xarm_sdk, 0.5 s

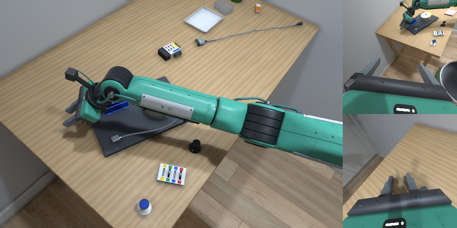R 854 58 58, 50 52 -69, 73 -69 1, 36. L 533 404 279, 58 -51 -63, -80 -48 -36, 110. Camera 387 200 705, 34 -46 -82, -73 -68 8
right.set_servo_cartesian([853.6, 57.7, 57.8, 179.3, -46.3, 47.1])
right.set_gripper_position(276)
left.set_servo_cartesian([532.9, 403.7, 278.7, -150.5, -43.3, -80.4])
left.set_gripper_position(850)

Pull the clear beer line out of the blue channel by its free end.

right.set_servo_cartesian([861.8, 72.0, 18.7, 179.2, -46.4, 47.1])
left.set_servo_cartesian([533.1, 403.7, 278.6, -150.5, -43.3, -80.4])
